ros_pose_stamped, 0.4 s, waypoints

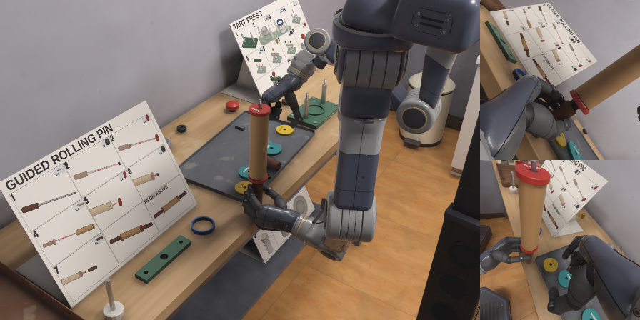R 411 -22 180, -25 22 -94, 65 76 0, 37, tips 15 11 113, 15 82 113, 6 44 74, -10 41 66, -22 39 59. L 387 99 66, 88 -45 13, -44 -89 -11, 20, tips 16 -28 125, 22 -63 126, 4 -62 125, -12 -61 121, -28 -59 109. Base. Camera -273 969 904, 52 -64 -57, -77 -64 0
right_pose: {position: {x: 0.4112, y: -0.0217, z: 0.1799}, orientation: {x: -0.340, y: -0.925, z: -0.061, w: 0.160}}
right_gripper: {position: 0.0369}
right_thumb: {thumb_x: 0.0149, thumb_y: 0.0112, thumb_z: 0.1126}
right_index: {index_x: 0.0151, index_y: 0.0824, index_z: 0.1131}
right_middle: {middle_x: 0.0063, middle_y: 0.0438, middle_z: 0.0739}
right_ring: {ring_x: -0.0100, ring_y: 0.0405, ring_z: 0.0659}
right_little: {little_x: -0.0216, little_y: 0.0388, little_z: 0.0593}
left_pose: {position: {x: 0.3866, y: 0.0993, z: 0.0658}, orientation: {x: 0.631, y: -0.189, z: 0.740, w: 0.136}}
left_gripper: {position: 0.0199}
left_thumb: {thumb_x: 0.0156, thumb_y: -0.0279, thumb_z: 0.1246}
left_index: {index_x: 0.0221, index_y: -0.0634, index_z: 0.1257}
left_middle: {middle_x: 0.0041, middle_y: -0.0623, middle_z: 0.1251}
left_ring: {ring_x: -0.0124, ring_y: -0.0607, ring_z: 0.1212}
left_little: {little_x: -0.0277, little_y: -0.0589, little_z: 0.1091}
base: {forward: 0.0000, left: 0.0000, turn_left: 0.000}

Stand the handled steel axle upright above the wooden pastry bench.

right_pose: {position: {x: 0.4143, y: -0.0240, z: 0.0864}, orientation: {x: -0.108, y: -0.982, z: -0.019, w: 0.152}}
right_gripper: {position: 0.0361}
right_thumb: {thumb_x: 0.0148, thumb_y: 0.0111, thumb_z: 0.1126}
right_index: {index_x: 0.0152, index_y: 0.0825, index_z: 0.1130}
right_middle: {middle_x: 0.0063, middle_y: 0.0438, middle_z: 0.0740}
right_little: {little_x: -0.0211, little_y: 0.0393, little_z: 0.0590}
left_pose: {position: {x: 0.3861, y: 0.1003, z: 0.0628}, orientation: {x: 0.633, y: -0.190, z: 0.738, w: 0.135}}
left_gripper: {position: 0.0058}
left_thumb: {thumb_x: 0.0099, thumb_y: -0.0591, thumb_z: 0.1125}
left_index: {index_x: 0.0206, index_y: -0.0447, index_z: 0.1187}
left_middle: {middle_x: 0.0042, middle_y: -0.0566, middle_z: 0.1230}
left_ring: {ring_x: -0.0113, ring_y: -0.0569, ring_z: 0.1200}
left_little: {little_x: -0.0281, little_y: -0.0570, little_z: 0.1081}
base: {forward: 0.0001, left: 0.0000, turn_left: 0.000}
